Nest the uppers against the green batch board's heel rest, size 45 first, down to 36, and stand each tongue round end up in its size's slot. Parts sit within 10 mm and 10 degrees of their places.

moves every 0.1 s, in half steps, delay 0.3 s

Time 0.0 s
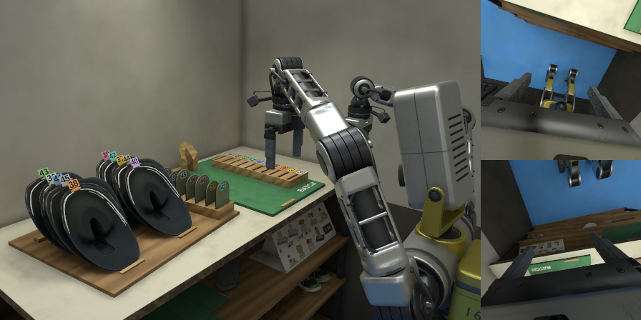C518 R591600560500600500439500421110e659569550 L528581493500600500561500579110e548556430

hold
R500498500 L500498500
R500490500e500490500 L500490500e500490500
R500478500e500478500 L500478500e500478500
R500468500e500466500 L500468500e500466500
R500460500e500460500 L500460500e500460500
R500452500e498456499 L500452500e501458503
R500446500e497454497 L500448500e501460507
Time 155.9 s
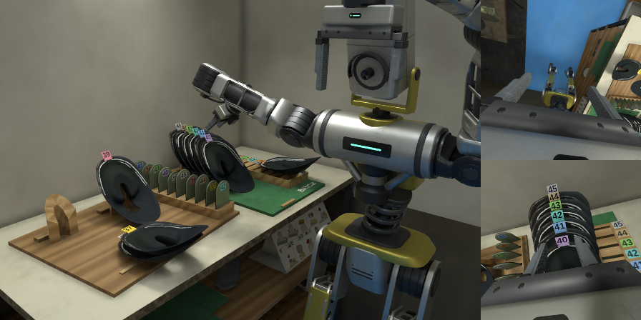C518 R475598650442566547563500577052e479541561 L547527418500600500423500563110e610502436

R483500484
R463500464502498501500
R445498446503498503500
R435500435503498503500
R427500427503496503500
R424500423503496503500
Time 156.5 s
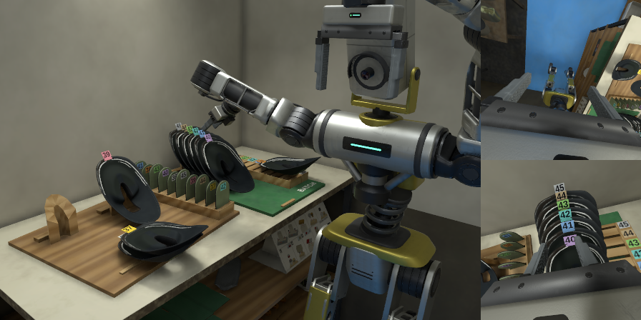C518 R470598645441565548563500578052e478539557 L547527418500600500423500563110e610502436

R422500423503496503500e503478423
R421500422502496505500e506482426
R422498423502496505500e506490426
R422500423503496503500e507498429
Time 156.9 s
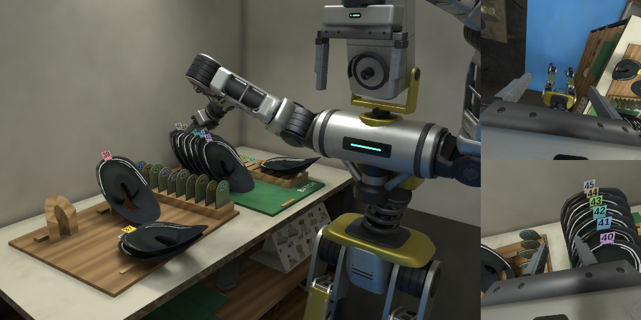C518 R455598630438562548561500579052e477533541 L547527418500600500423500563110e610502436

R422500423503496503500e508502432
R421500422503496503500e509504434
R421500422502496505500e509508439
R421500422502496505500e511510444
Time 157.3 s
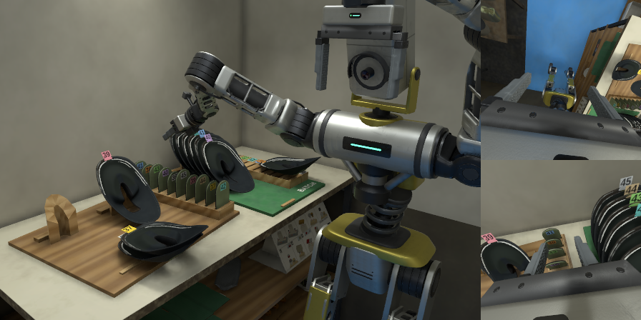C518 R438598613435559547559500581052e479531525 L547527418500600500423500563110e610502436

R422498423503496503500e511512450
R422498423505496504500e510512456
R423502427e506514466
R424504434503498503500e501516477
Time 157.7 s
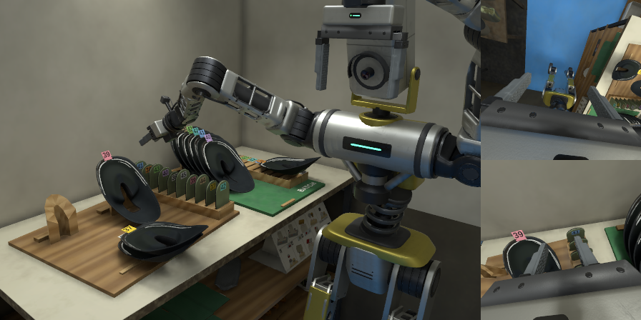C518 R421598596432556547557500582052e481533512 L547527418500600500423500563110e610502436

R433508453503496503500e494518493
R447514477e489518506
R463514495e486516511
R478510501499500502500e489512510
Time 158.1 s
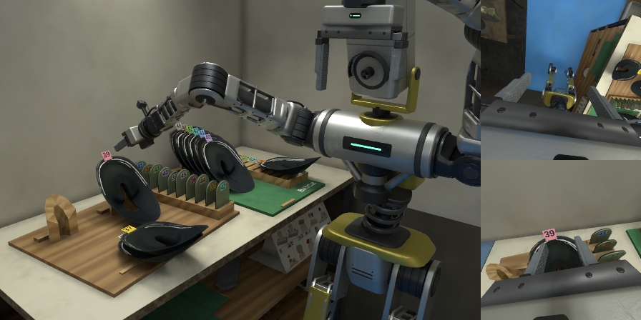C518 R404599581429553547555499584052e482536504 L547527418500600500423500563110e610502436

R490504502e495506507
R497502501e499502502
hold
hold
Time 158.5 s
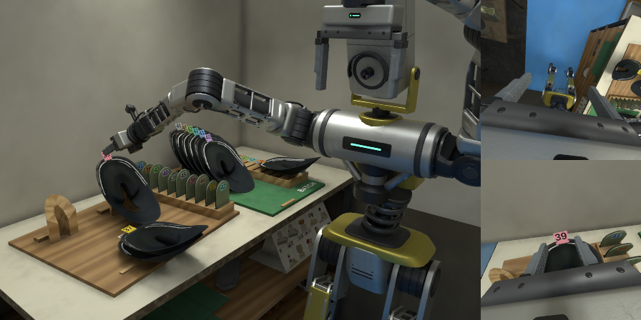C518 R397601579429552547555500584052e480539506 L547527418500600500423500563110e610502436

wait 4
Re498520484
Re495540472
Re496546470
Re497548472
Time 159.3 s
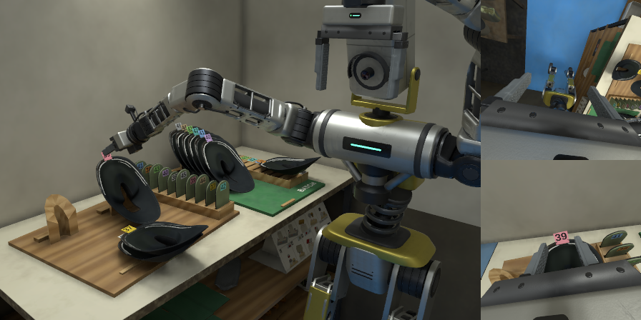C518 R397601579428552546554500584052e480539506 L547527418500600500423500563110e610502436

Re496556474
Re497556477
hold
hold
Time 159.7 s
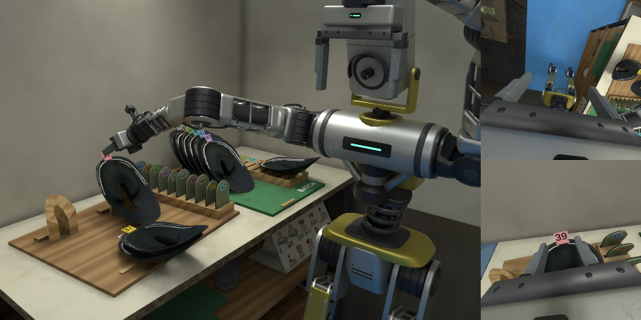C518 R397601579428552546554500584052e479549500 L547527418500600500423500563110e610502436

hold
R486508511
R472518520
R468524523
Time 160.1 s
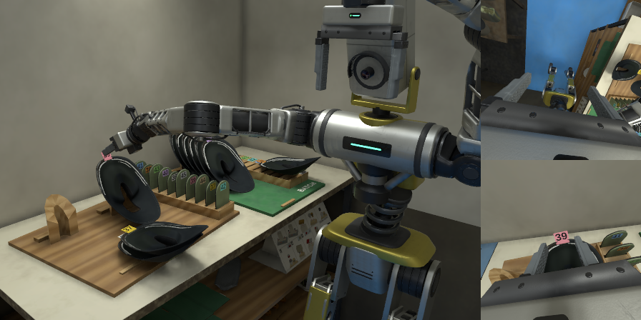C518 R397601579428552546554500584052e478556497 L547527418500600500423500563110e610502436

R472522518
R479516513
R485510509
hold
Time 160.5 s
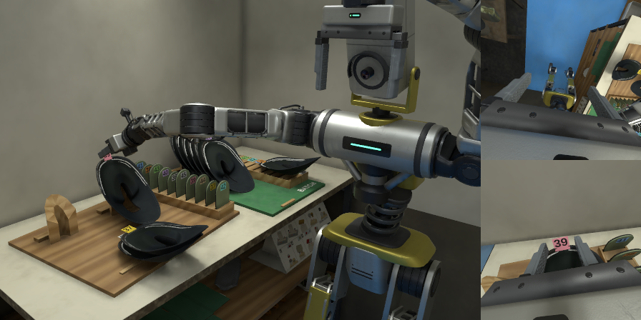C518 R392605583429552546554500584052e475558502 L547527418500600500423500563110e610502436

hold
hold
R500500500500500500460
R500500500500500500460
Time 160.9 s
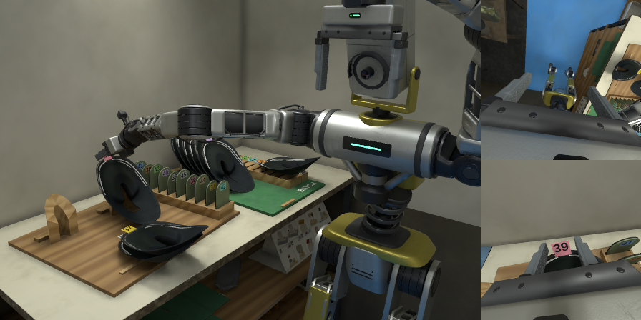C518 R389607585428552547554500584052e474560506 L547527418500600500423500563110e610502436

R500500500500500500460
R500500500500500500490
R503488497500500500490
R512466492500500500490
R524440489
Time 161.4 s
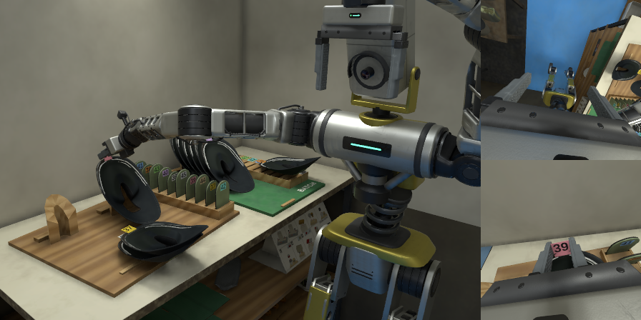C518 R389607585428552547554500584031e474560506 L547527418500600500423500563110e610502436

R534420493
R538408503e524430489
R540402518e524428500
R549410532499502497500e523434508
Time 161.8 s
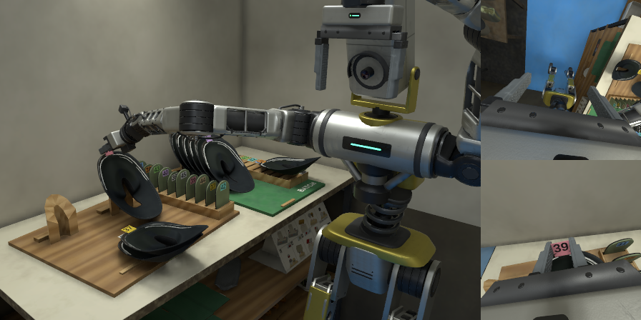C518 R392600583428552546554500584031e476555503 L547527418500600500423500563110e610502436

R561424544e519444512
R571444553498502499500e514454517
R580468561498504499500e510464522
R586490568499504497500e503474528
